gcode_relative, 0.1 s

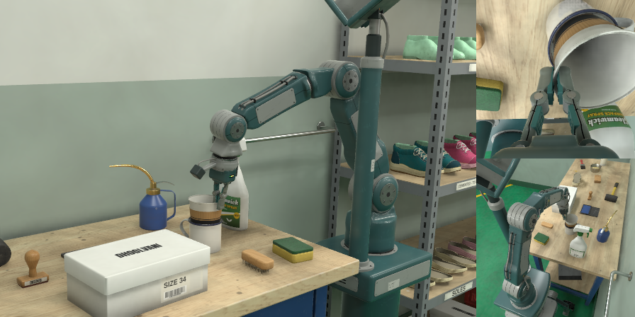R 106 513 128, 12 2 -99, 97 21 13, 2. Base. Camera -1034 1440 551, 74 -64 -20, -65 -76 3

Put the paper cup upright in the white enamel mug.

G91 G1 X-0.2 Y-0.7 Z-1.7 A0.0 B0.0 C0.0 S0.0
